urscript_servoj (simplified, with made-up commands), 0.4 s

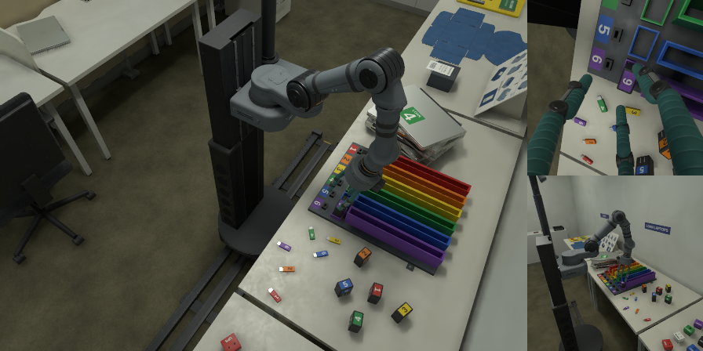R joints 11 3 41 127 -18 33 16, 422 -108 123, -27 -1 -96, 48 87 -15, 69. Torso joints 856. Base. Camera 599 -866 1192, -33 51 -79, 84 55 0
servoj([0.2006, 0.0548, 0.7160, 2.2092, -0.3122, 0.5678, 0.2792])
rq_move(118)
set_torso([0.856])
set_base([0.000, 0.000, 0.0000])

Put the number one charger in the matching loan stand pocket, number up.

servoj([0.2024, 0.0553, 0.7190, 2.2044, -0.3117, 0.5707, 0.2751])
set_base([0.001, -0.055, 0.0020])
